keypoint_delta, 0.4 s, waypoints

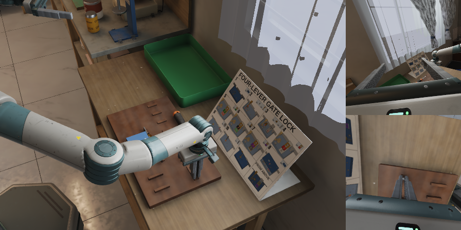R 81 1080 723, 0 100 1, -90 0 -43, 8. L -357 613 1145, 99 7 -14, -15 12 -98, 128. Base. Camera 1125, 0 72 69, 100 0 0

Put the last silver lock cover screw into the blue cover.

R500494499493499497508499504 L500500500500499500500499500 B500500500
